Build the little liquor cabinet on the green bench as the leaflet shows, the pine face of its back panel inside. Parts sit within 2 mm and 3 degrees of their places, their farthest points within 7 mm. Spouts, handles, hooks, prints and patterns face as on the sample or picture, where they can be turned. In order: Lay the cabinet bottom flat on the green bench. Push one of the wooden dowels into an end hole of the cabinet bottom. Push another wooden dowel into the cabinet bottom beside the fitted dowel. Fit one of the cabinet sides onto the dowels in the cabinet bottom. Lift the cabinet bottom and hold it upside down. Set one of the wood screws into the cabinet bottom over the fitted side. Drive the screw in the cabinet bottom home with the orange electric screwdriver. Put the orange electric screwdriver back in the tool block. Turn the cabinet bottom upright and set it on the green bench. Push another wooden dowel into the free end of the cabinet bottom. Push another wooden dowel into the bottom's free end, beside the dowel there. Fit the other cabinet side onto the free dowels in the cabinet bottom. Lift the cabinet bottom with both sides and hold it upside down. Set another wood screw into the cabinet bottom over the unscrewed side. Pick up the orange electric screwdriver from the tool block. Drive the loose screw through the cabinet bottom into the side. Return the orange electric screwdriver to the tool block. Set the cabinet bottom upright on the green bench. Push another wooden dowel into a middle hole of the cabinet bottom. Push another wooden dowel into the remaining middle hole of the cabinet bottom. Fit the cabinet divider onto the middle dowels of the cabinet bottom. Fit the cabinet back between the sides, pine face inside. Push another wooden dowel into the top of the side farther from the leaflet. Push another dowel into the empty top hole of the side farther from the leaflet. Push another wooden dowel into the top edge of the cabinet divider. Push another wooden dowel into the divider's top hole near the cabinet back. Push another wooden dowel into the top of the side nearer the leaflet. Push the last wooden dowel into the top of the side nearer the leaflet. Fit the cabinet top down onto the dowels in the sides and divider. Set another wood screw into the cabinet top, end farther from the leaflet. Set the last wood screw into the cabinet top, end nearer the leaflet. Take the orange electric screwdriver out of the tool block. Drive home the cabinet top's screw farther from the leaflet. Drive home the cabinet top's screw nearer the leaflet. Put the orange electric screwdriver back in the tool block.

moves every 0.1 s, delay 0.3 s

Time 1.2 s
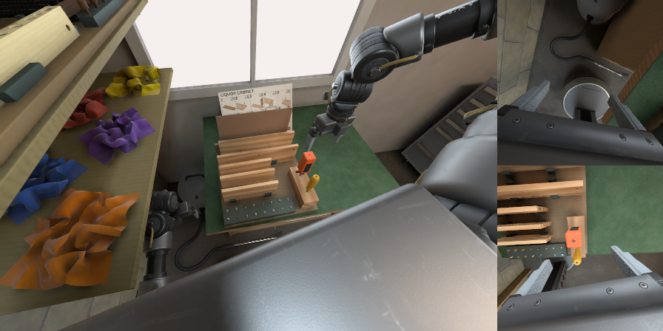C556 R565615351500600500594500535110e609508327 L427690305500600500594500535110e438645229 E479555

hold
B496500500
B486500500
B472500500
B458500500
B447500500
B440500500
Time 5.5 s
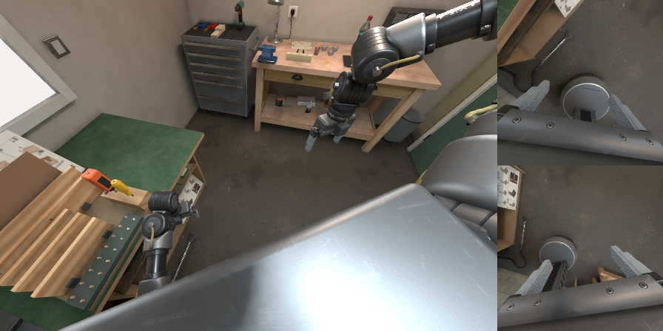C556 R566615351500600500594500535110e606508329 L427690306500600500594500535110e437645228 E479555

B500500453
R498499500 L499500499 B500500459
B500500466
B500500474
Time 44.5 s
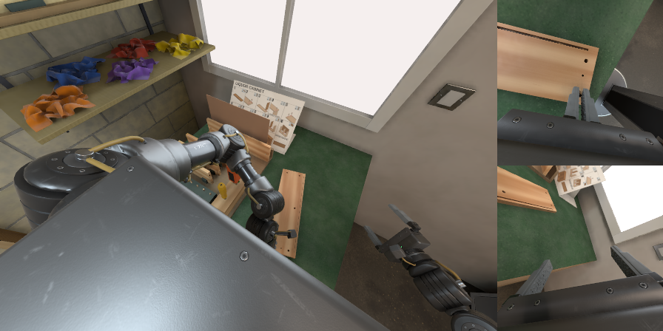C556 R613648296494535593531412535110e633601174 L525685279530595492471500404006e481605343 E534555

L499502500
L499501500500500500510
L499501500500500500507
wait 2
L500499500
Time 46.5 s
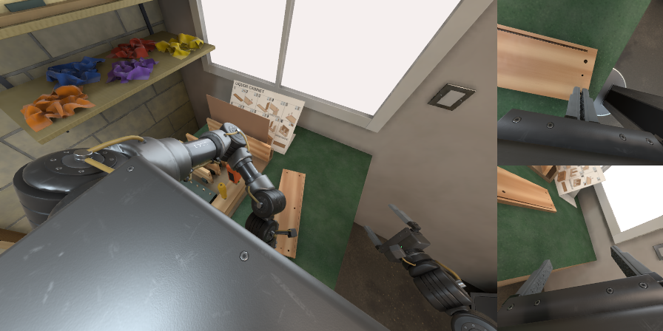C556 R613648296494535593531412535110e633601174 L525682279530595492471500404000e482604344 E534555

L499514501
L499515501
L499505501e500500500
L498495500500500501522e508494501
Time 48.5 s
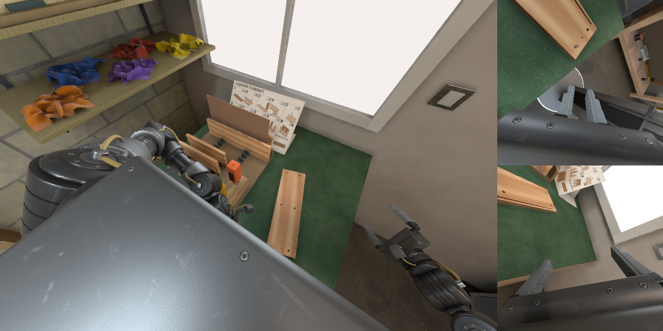C556 R614648296494535593531412535110e633601174 L496671276545581462512452413022e418602346 E534555

L454484518488490504500
L452484521490493503500
L451486524493496502500
L451489526496499501500
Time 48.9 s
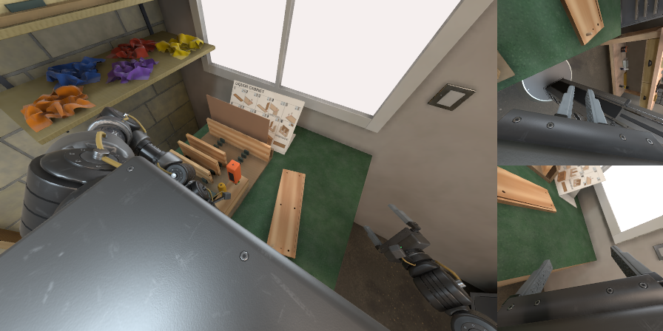C556 R613648296494535593531412535110e633601174 L480665282549574454529436429022e396587343 E534555

L452492529499501501500
L452494533503501501500
L455497535506502501500
L456500536509503502500
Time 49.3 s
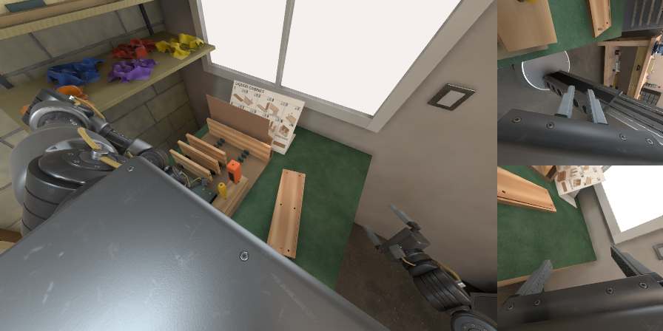C556 R613648296494535593531412535110e633601174 L460659291550570450536430438022e379568335 E534555

L457503539513503503500
L459506542515504503500
L462508544517505503500
Re500500499 L464510546518505504500e493492489
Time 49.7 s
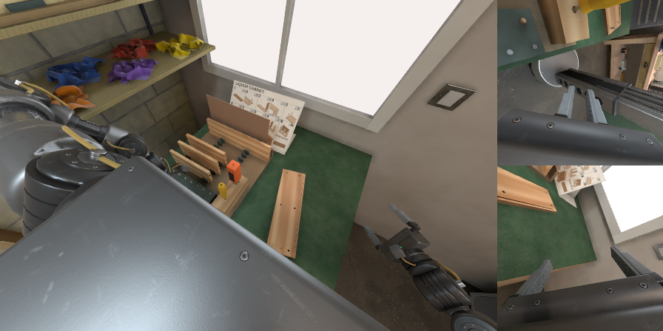C556 R613648296494535593531412535110e633601174 L441657306548575454535435432022e370555326 E534555

L467511545519505504500
L472512544519506504500
L475514542519506504500
L479516542518505504500
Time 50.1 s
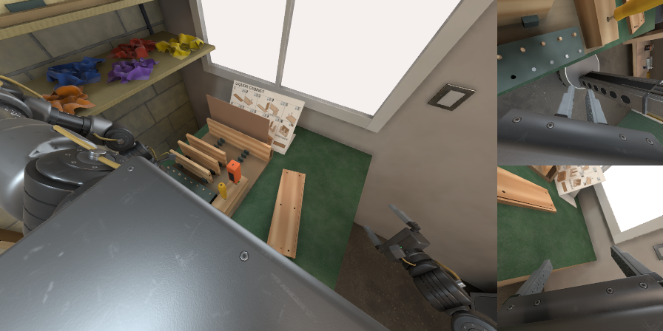C556 R614648296494535593531412535110e633601174 L424660324542585470533455417022e367549321 E534555

L484521537517505505500
L488524531516505505500
L493522521513504504500
L496516513509502503500
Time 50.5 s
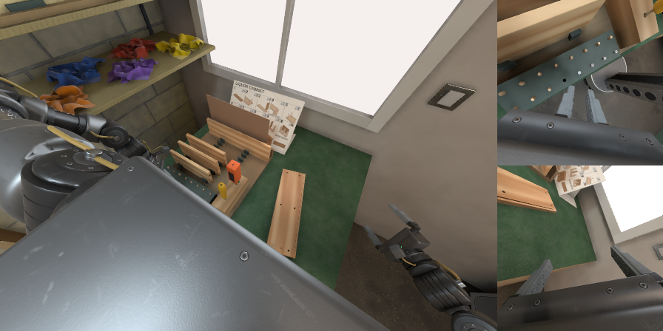C556 R613648296494535593531412535110e632601174 L414666341536593490527479406022e366549321 E534555

L499508506505501502500
L500502501
hold
hold
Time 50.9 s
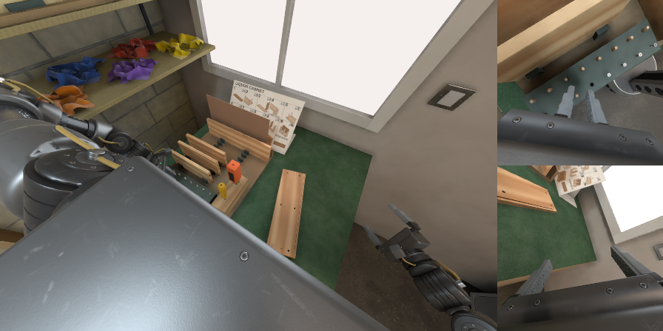C556 R613648296494535593531412535110e633601173 L410675351531595505522498403022e369553324 E534555

hold
L497505499
L494510498
L495513497
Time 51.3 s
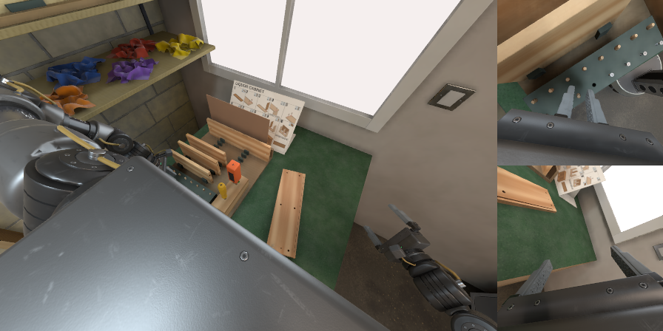C556 R613648296494535593531412535110e632601174 L410675351530595507522500402022e369553324 E534555

L497511498
L499507499
hold
hold
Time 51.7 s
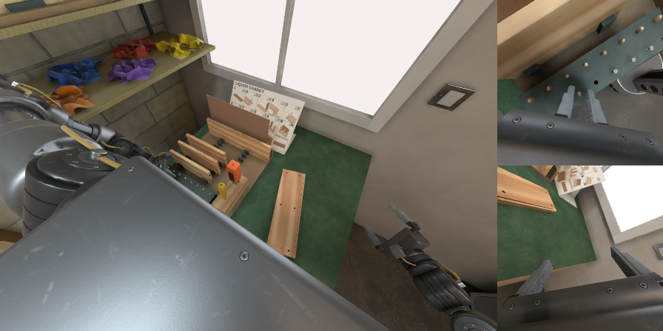C556 R613648296494535593531412535110e633601174 L408679351530595507522500402022e370555326 E534555

L500499500500500500478
hold
hold
L500500500
hold
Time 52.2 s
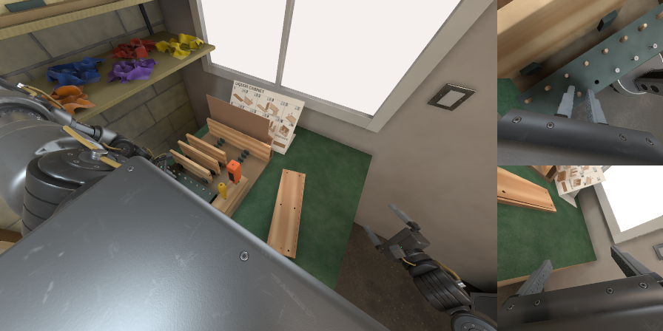C556 R613648296494535593531412535110e632601174 L408680351530595507522500402022e370556326 E534555

hold
L500499500
L500493500
L500486500
L500479500
L501474500500500499500
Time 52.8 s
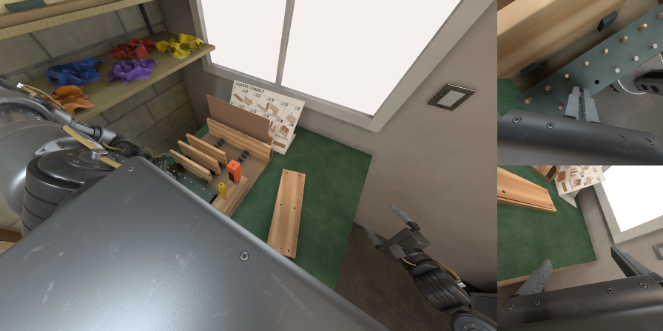C556 R613648296494535593531412535110e632601174 L408680351530595507522500402006e370556326 E534555

L504466504499501498500
L510460509498503497500
L518456515498505495500
L525457520498505494500e496494493
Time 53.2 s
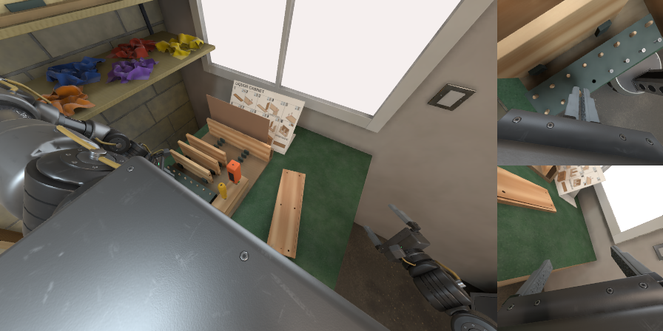C556 R613648296494535593531412535110e633601174 L408672351530595507522500402006e368551322 E534555

L531461525497505495500e501504503
L538467527497506495500
L543473527498507495500
L547478526499507495500
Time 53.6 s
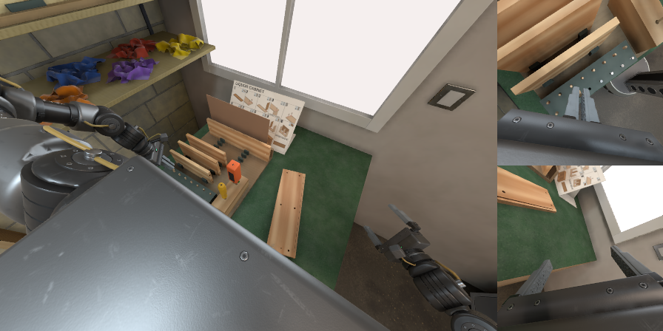C556 R613648296494535593531412535110e633601174 L415655356536593503517497401006e365545318 E534555

L550481524499508495500
L551484521500509495500
L553487517500510496500
L556488515501510496500
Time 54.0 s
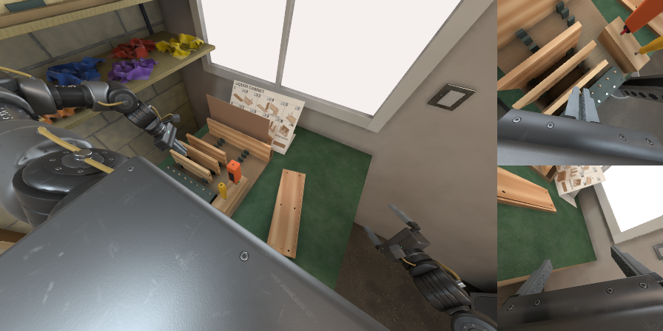C556 R614648296494535593531412535110e633601174 L432643367543590496507493401006e369550325 E534555

L557490511501510496500
L557492508501509496500
L557493504501509496500
L557493501502508496500e534507525
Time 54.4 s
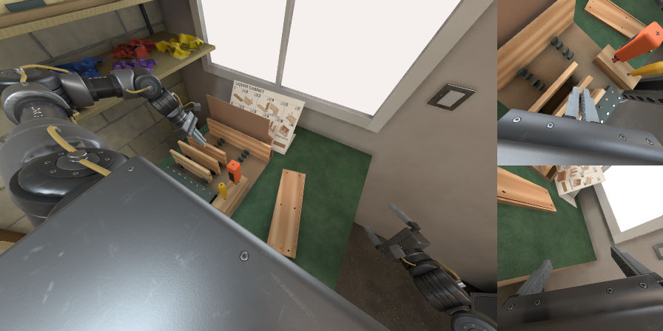C556 R614648296494535593531412535110e633601174 L453637375547588490493493401006e380558338 E534555

L557494497502508496500e535508523
L557495493502508497500e536507521
L557497488502508497500
L555497486502507498500
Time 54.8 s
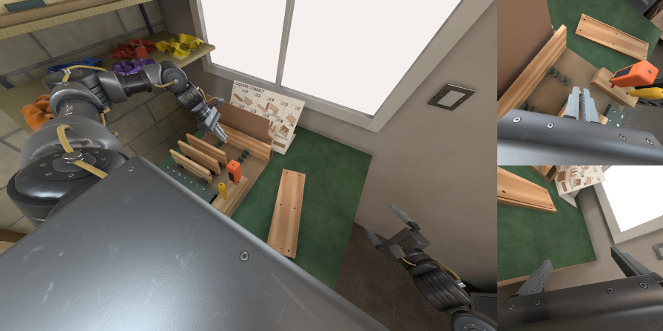C556 R613648296494535593531412535110e633601174 L477634377550585485480495402006e394563349 E534555

L554498481502507498500
L552498477502507498500
L550498473502506498500
L548499470503506499500
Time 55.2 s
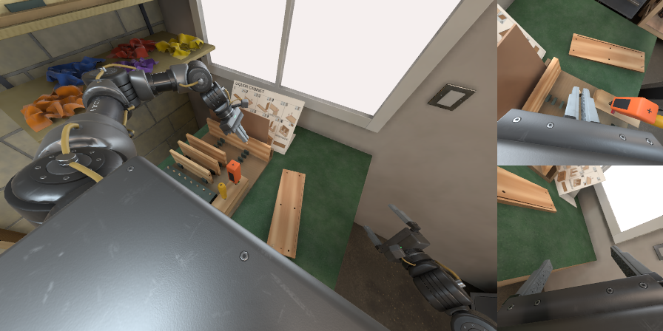C556 R613648296494535593531412535110e632601174 L500633373552584482469498405006e409566358 E534555

L546500466503505500500
L543501463502505500500
L539502460502505500500e541504505
L537503456502505501500
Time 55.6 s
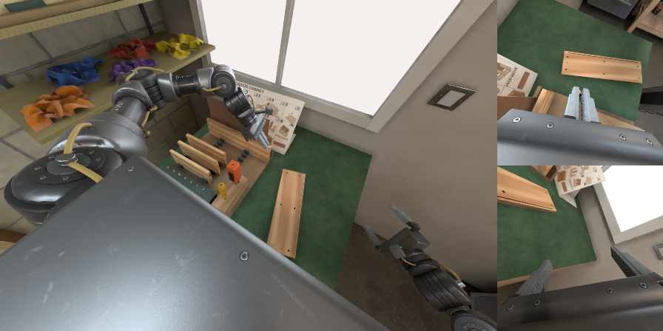C556 R613648296494535593531412535110e632601174 L521632362552583480460502408006e425570362 E534555

L533504454503505501500
L529506451502505502500
L524507449502504502500
L520508448502504502500
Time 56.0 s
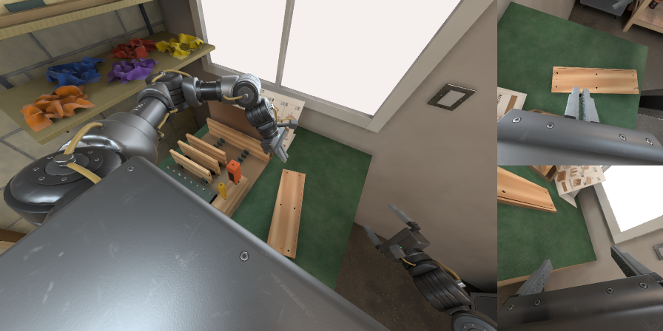C556 R613648296494535593531412535110e632601174 L537633346550584479454505411006e442572365 E534555

L515511447502504503500
L512513446502504503500
L507515446502503503500
L504518446502503504500
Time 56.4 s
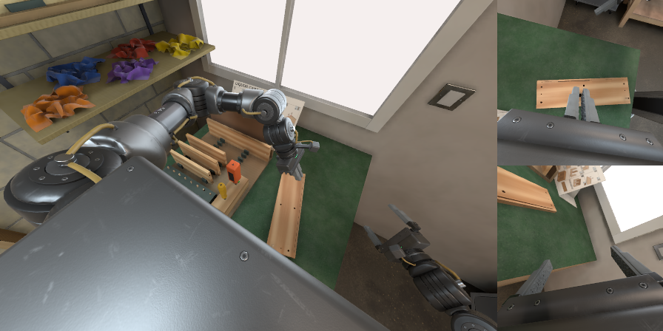C556 R613648296494535593531412535110e632601174 L548636326546586479448506415006e460576363 E534555

L499522446502503505500e542513481
L495525449502503505500e538513480
L491529453501503504500e533510479
L488535457501503505500e528514479
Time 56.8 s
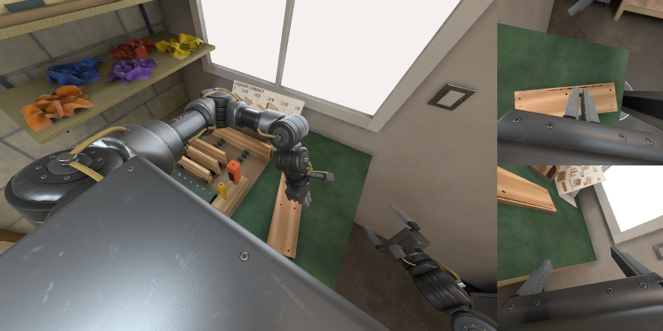C556 R613648296494535593531412535110e632601174 L552642303541589479444506417006e477582357 E534555

L487540463501503505500
L487544469501502505500
L488548476501502505500
L491546484501502504500
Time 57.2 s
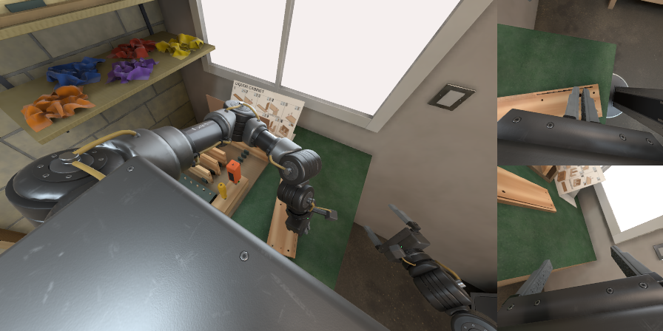C556 R613648296494535593531412535110e632601174 L549654283534592480440504420006e492587349 E534555

L493537491501502503500
L496525496501501502500
L498513498
hold
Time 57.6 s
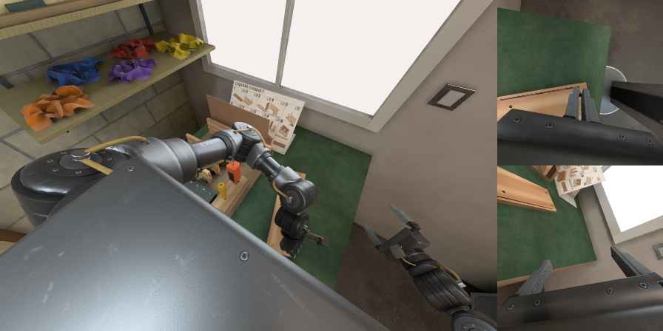C556 R613648296494535593531412535110e632601174 L544673273526594480438501422006e494601339 E534555

hold
hold
hold
hold
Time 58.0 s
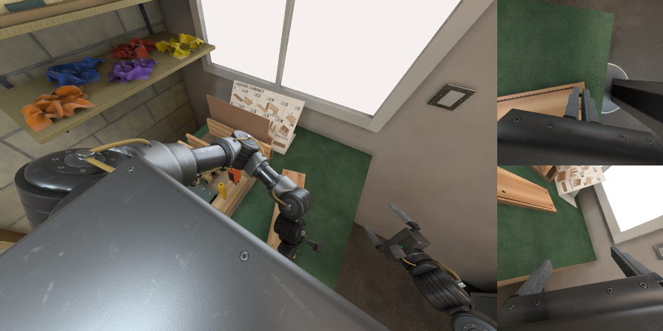C556 R613648296494535593531412535110e632601174 L543680272525595481437501422006e493605337 E534555

L499499501
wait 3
L497504502
L494507503
L493509504
